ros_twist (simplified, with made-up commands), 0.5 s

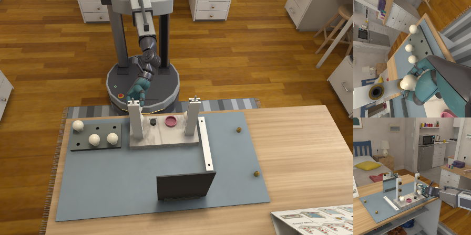R 818 45 163, 99 13 1, 10 -71 -70, 35, tips 11 18 122, 25 67 123, 7 69 123, -8 29 65, -17 31 56. Base. Camera 1414 148 973, -56 6 -83, 4 100 5

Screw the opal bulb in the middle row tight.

twist: {linear: {x: 0.000, y: 0.000, z: 0.000}, angular: {x: 0.00, y: 0.00, z: 0.00}}
gripper: {position: 0.038}
thumb: {thumb_x: -0.020, thumb_y: -0.071, thumb_z: 0.024}
index: {index_x: 0.006, index_y: 0.034, index_z: 0.008}
middle: {middle_x: 0.002, middle_y: 0.038, middle_z: 0.016}
ring: {ring_x: 0.001, ring_y: -0.001, ring_z: 0.003}
little: {little_x: 0.000, little_y: 0.000, little_z: 0.000}
cmd_vel: {linear: {x: 0.000, y: 0.000}, angular: {z: 0.000}}
